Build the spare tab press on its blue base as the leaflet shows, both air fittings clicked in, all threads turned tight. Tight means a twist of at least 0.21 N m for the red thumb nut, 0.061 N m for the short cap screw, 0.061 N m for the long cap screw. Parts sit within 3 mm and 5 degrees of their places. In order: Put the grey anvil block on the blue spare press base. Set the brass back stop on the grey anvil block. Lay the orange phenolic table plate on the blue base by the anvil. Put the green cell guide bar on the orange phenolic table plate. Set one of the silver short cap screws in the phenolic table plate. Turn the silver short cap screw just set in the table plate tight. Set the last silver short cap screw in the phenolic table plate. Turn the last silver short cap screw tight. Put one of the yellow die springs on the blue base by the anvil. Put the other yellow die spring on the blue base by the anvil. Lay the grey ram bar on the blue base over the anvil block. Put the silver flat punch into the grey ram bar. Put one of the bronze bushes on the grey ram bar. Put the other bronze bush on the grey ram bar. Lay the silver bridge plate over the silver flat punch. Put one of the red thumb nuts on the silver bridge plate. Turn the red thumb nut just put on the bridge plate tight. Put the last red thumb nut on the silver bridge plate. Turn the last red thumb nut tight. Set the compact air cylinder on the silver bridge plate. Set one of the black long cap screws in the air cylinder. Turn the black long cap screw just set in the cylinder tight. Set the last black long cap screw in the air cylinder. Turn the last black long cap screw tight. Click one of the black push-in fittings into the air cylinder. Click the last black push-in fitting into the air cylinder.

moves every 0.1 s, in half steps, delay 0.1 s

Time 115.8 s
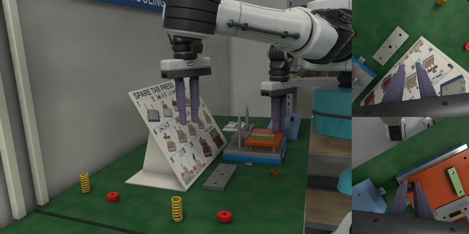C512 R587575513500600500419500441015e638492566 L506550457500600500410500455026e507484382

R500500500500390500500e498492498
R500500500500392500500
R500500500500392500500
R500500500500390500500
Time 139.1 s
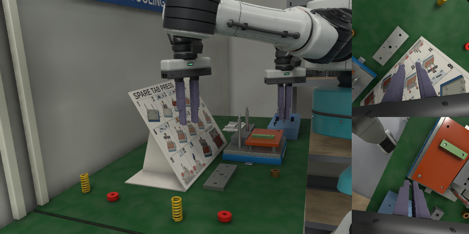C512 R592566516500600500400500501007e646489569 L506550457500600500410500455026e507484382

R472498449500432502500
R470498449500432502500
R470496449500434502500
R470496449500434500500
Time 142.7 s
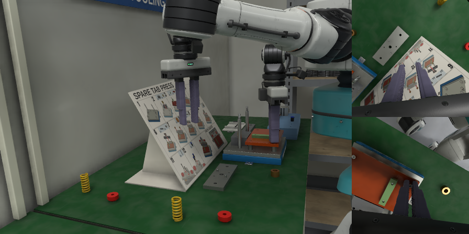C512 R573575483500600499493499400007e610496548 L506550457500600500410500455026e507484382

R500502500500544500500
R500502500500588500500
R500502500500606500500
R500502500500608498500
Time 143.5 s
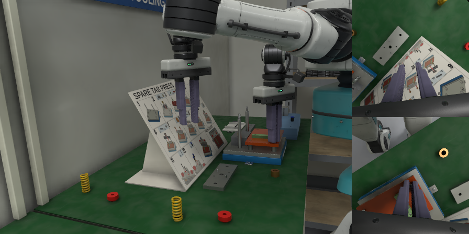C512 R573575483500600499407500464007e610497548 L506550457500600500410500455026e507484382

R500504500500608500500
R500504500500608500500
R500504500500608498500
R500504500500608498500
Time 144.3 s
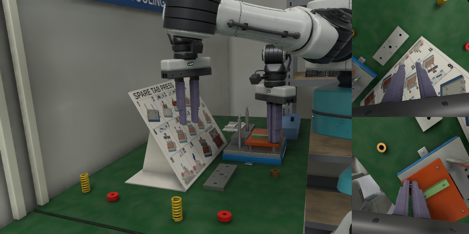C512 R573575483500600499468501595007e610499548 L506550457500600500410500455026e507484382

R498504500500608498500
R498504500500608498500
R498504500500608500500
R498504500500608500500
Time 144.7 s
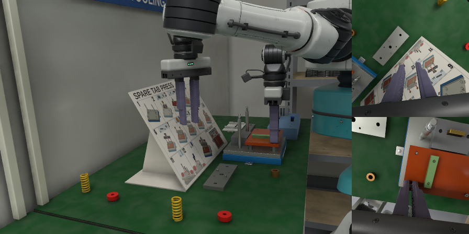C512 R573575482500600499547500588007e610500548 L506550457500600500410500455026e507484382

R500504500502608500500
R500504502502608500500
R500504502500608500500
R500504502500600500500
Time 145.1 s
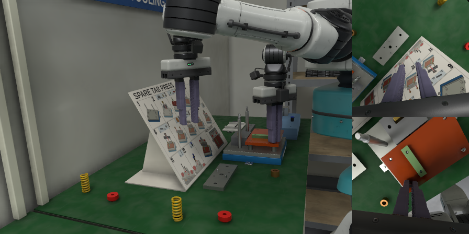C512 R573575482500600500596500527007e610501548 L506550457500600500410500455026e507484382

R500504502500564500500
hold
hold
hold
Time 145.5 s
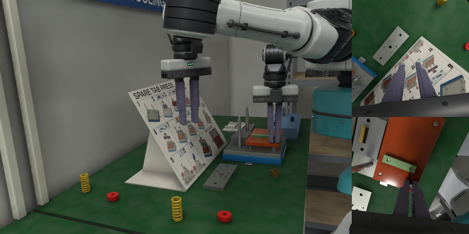C512 R573575482499600500598501480007e610503548 L506550457500600500410500455026e507484382

R500500500
hold
hold
hold
R500500500500500500510
R500500500500500500508
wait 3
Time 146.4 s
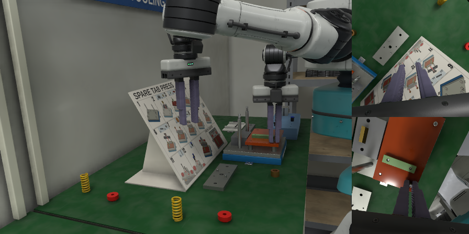C512 R573575482499600500598501479015e610503548 L506550457500600500410500455026e507484382

hold
R500500500500484500500
R500502502500442500500
R500504502502406500500
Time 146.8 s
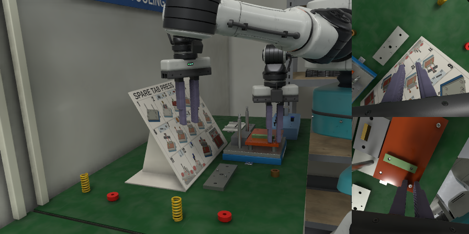C512 R573575482499600500600501490015e610503548 L506550457500600500410500455026e507484382

R500502500502392500500
R500500500500390500500
R500500500500390500500
R500500500500390500500
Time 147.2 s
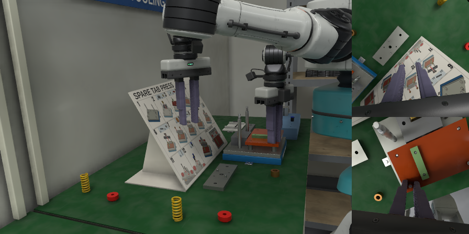C512 R573575483500600500576500565015e610501548 L506550457500600500410500455026e507484382

R498500500500390500500
R498500500500392502500
R500500500500392502500
R500500500500390500500
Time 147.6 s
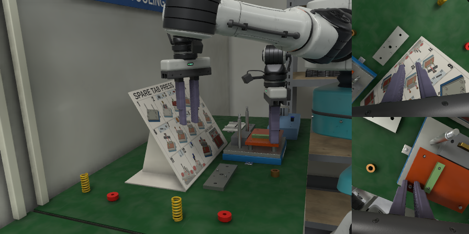C512 R573575483499600500504500600015e610500548 L506550457500600500410500455026e507484382

R500500500500390500500
R500500500500392500500
R502500500502392500500
R500500500500390500500
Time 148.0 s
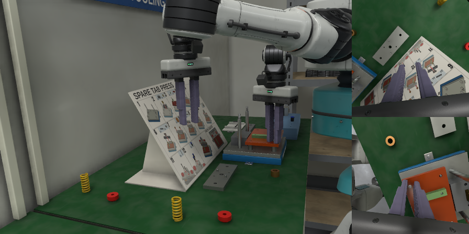C512 R573575483499600500429500570015e610498548 L506550457500600500410500455026e507484382

R500500500500390500500
R500500500500392500500
R500500500500390500500
R500500500500390500500
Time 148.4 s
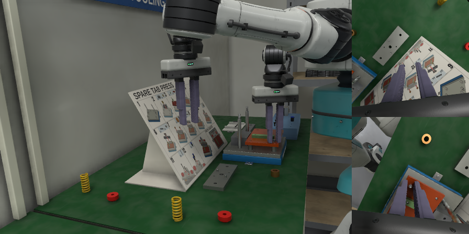C512 R573575482500600500400500495015e610497548 L506550457500600500410500455026e507484382

R500500500500392500500
R500500500500392500500
R500500500500390500500
R500500500500390500500
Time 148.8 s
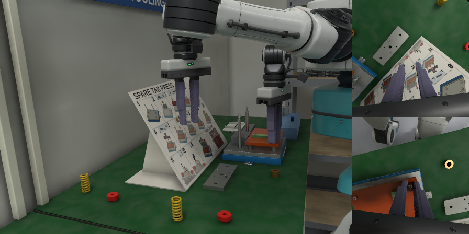C512 R573575483500600499436499423015e610497548 L506550457500600500410500455026e507484382

R500500500500390500500
R500500500500392500500
R500500500500392500500
R500498500500390500500
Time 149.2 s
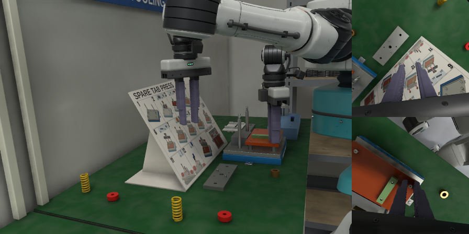C512 R573575482500600499513499401015e610496547 L506550457500600500410500455026e507484382

R500498500500390502500
R500500500500408502500
R500502502502450500500
hold
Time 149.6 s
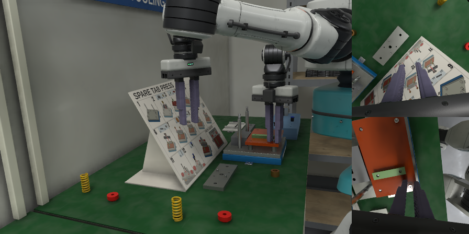C512 R573575483500600500575500434015e610496547 L506550457500600500410500455026e507484382

R500500500
hold
R500500500500500500485
hold
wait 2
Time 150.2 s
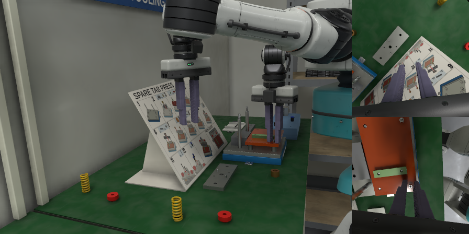C512 R573575483501600500577500436015e609496547 L506550457500600500410500455026e507484382

hold
hold
R500500500500518500500
R500500500500560500500
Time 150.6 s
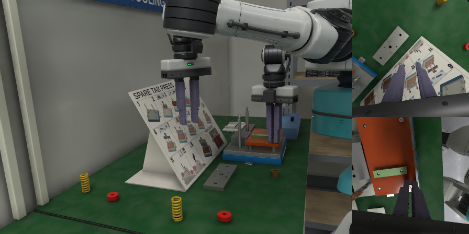C512 R573575483501600500577500436007e609496547 L506550457500600500410500455026e507484382

R500500500500594500500
R500500500500608502500
R500498500500610502500
R500498500500608500500
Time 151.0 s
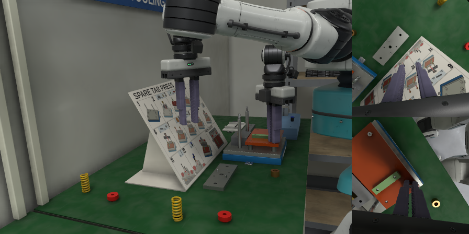C512 R573575483500600500526500403007e610496547 L506550457500600500410500455026e507484382

R500498500500608500500
R500498500500610500500e498494496
R500498500500610500500
R500498500500610500500
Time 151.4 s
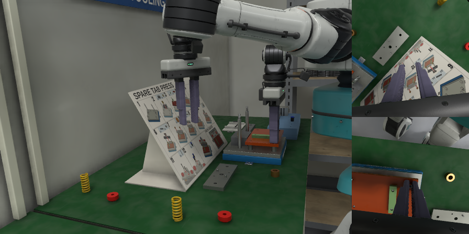C512 R573575483500600500447500415007e609496547 L506550457500600500410500455026e507484382

R500498500500610500500
R500498502500608500500
R500498502500608500500
R500498502500610500500
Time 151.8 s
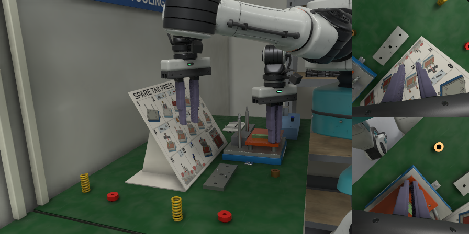C512 R573575482500600500402500482007e610497547 L506550457500600500410500455026e507484382

R500498500500610500500
R500498500502610500500
R500498500502608500500
R500496500500608500500
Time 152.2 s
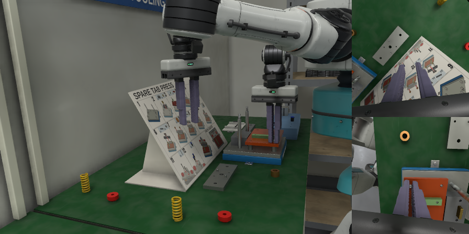C512 R573575482500600500420500561007e609497547 L506550457500600500410500455026e507484382

R500496500500610500500
R500496500500610500500
R500496500500608500500
R500496500500608500500
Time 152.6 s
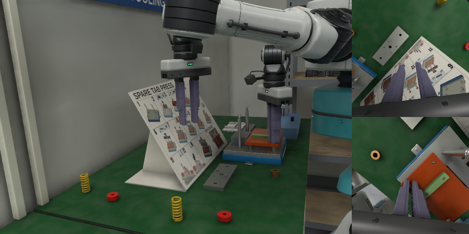C512 R573575483501600500491500600007e610499547 L506550457500600500410500455026e507484382

R500496500500610500500
R500496500500610500500
R500496500500610500500
R500496500500610500500e500496500
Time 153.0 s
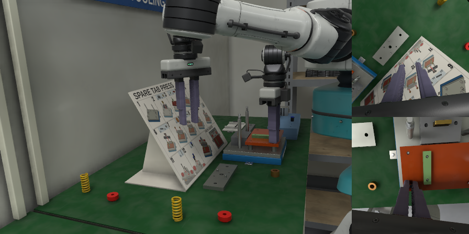C512 R573575483500600500567500574007e610500548 L506550457500600500410500455026e507484382

R500496500500610500500
R500496500500610500500
R500496500500592500500
R500496500500550500500
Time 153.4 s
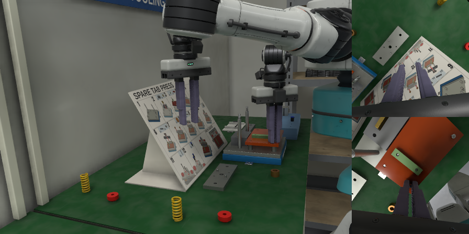C512 R573575483500600500600500501007e610500548 L506550457500600500410500455026e507484382

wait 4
R500494500
R500492500
hold
hold
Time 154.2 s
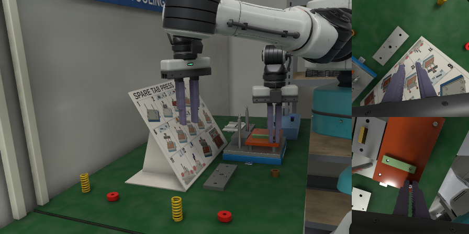C512 R573575483500600500598500479007e610501548 L506550457500600500410500455026e507484382

R500500500
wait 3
R500500500500500500510
R500500500500500500508
hold
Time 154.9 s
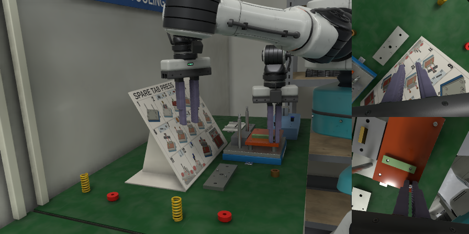C512 R573575483500600500598500479007e610501548 L506550457500600500410500455026e507484382

hold
hold
R502498500500472500500
R500494500500426500500
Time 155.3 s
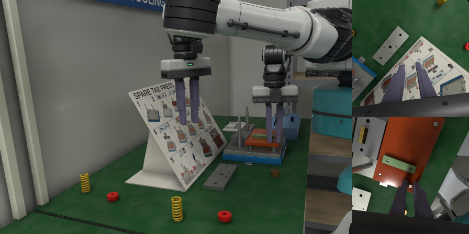C512 R573575483500600500598500479015e610501548 L506550457500600500410500455026e507484382

R500492500500398500500
R500496500500392500500
R500500500500392500500
R500500500500392500500
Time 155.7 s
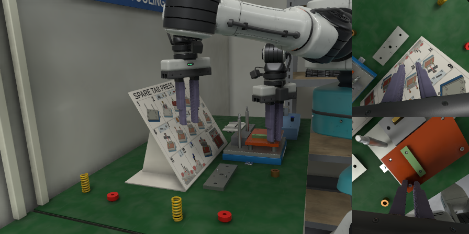C512 R573574483500600500590500544015e610499548 L506550457500600500410500455026e507484382

R500500500500390500500
R500500500500390500500
R500500500500390500500
R500500500500390500500
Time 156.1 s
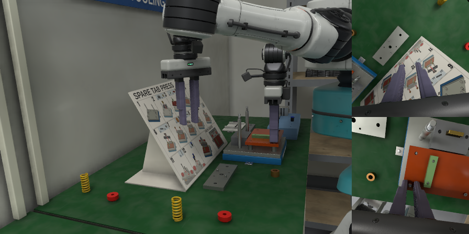C512 R573574483500600500528500596015e610498547 L506550457500600500410500455026e507484382

R500500500500392500500
R500500500500392500500
R500500500500390500500
R500500500500390500500
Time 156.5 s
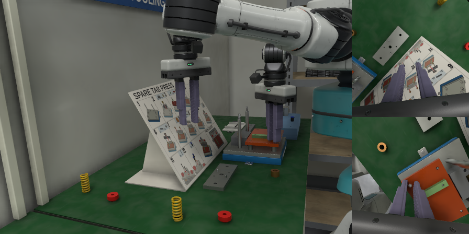C512 R573574483500600500448500586015e610497547 L506550457500600500410500455026e507484382

R500498500500390500500
R500498500500390500500
R500500500500392500500
R500500500500392500500
